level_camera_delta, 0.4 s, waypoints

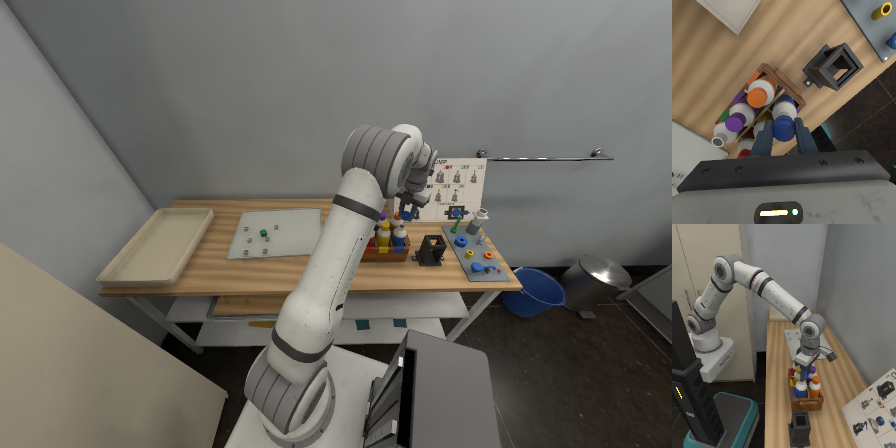R 254 533 618, 0 100 -1, 75 0 -66, 29. Base. Head -72 43. Camera 750, 0 68 73, 100 0 0

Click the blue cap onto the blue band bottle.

R497510496500500500471 B500500500
